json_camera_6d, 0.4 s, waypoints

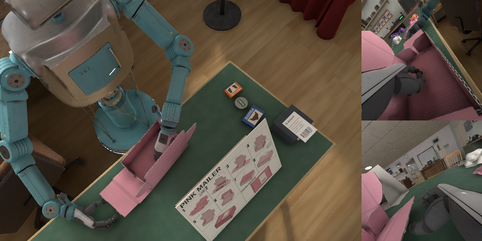R -278 355 1098, 87 -32 37, 47 77 -43, 54, tips 15 12 125, 21 81 125, 4 81 126. L -67 116 1186, 12 30 95, 40 -89 23, 0, tips 32 -78 95, 29 -110 122, 5 -41 64. Base. Camera 1949, -9 -37 -92
{"right": {"position": [-0.278, 0.355, 1.098], "rotation": [0.147, -0.545, -0.825, 0.469, 0.773, -0.427], "gripper": 0.054, "thumb": [0.015, 0.012, 0.125], "index": [0.021, 0.081, 0.125], "middle": [0.004, 0.081, 0.126]}, "left": {"position": [-0.067, 0.116, 1.186], "rotation": [-0.911, -0.348, 0.223, 0.396, -0.889, 0.232], "gripper": 0.000, "thumb": [0.032, -0.078, 0.095], "index": [0.029, -0.110, 0.122], "middle": [0.005, -0.041, 0.064]}, "base": [0.000, 0.000, 0.000]}

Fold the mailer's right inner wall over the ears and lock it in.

{"right": {"position": [-0.254, 0.330, 1.112], "rotation": [0.141, -0.579, -0.803, 0.575, 0.708, -0.410], "gripper": 0.054, "thumb": [0.015, 0.012, 0.125], "index": [0.021, 0.081, 0.125], "middle": [0.004, 0.082, 0.126]}, "left": {"position": [-0.065, 0.116, 1.196], "rotation": [-0.910, -0.348, 0.226, 0.391, -0.901, 0.188], "gripper": 0.000, "thumb": [0.033, -0.078, 0.095], "index": [0.028, -0.104, 0.124], "middle": [0.006, -0.040, 0.064]}, "base": [0.000, 0.000, 0.000]}
